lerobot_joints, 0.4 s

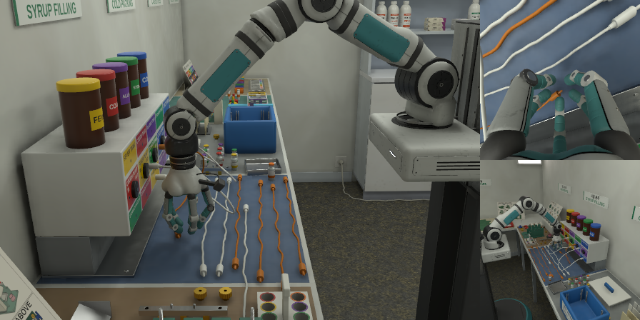R joints -14 50 85 1 46 6, 648 147 851, -2 1 -100, 99 12 -2, 33, tips 0 -25 146, 24 -7 147, 14 20 147, -15 20 146, -23 -8 146. Torso joints 697. Base. Camera 496 1192 1375, 2 -94 -33, -100 -2 -2
{"j1.pos": -13.7, "j2.pos": 49.8, "j3.pos": 85.2, "j4.pos": 1.0, "j5.pos": 45.9, "j6.pos": 6.2, "grip.pos": 21, "thumb_x.pos": 0.0, "thumb_y.pos": -24.8, "thumb_z.pos": 146.4, "index_x.pos": 23.8, "index_y.pos": -7.2, "index_z.pos": 147.0, "middle_x.pos": 14.1, "middle_y.pos": 19.9, "middle_z.pos": 146.7, "ring_x.pos": -14.8, "ring_y.pos": 19.6, "ring_z.pos": 146.2, "little_x.pos": -23.2, "little_y.pos": -7.6, "little_z.pos": 146.2, "t1.pos": 697.1, "forward.pos": 0.0, "left.pos": 0.0, "turn_left.pos": 0.0}

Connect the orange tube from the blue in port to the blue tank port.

{"j1.pos": -13.7, "j2.pos": 49.7, "j3.pos": 85.9, "j4.pos": -2.3, "j5.pos": 43.3, "j6.pos": 11.6, "grip.pos": 21, "thumb_x.pos": 0.0, "thumb_y.pos": -25.4, "thumb_z.pos": 146.4, "index_x.pos": 23.6, "index_y.pos": -7.3, "index_z.pos": 147.0, "middle_x.pos": 14.1, "middle_y.pos": 19.7, "middle_z.pos": 146.7, "ring_x.pos": -14.9, "ring_y.pos": 20.0, "ring_z.pos": 146.4, "little_x.pos": -23.3, "little_y.pos": -7.7, "little_z.pos": 146.2, "t1.pos": 697.1, "forward.pos": 0.1, "left.pos": 0.0, "turn_left.pos": 0.0}
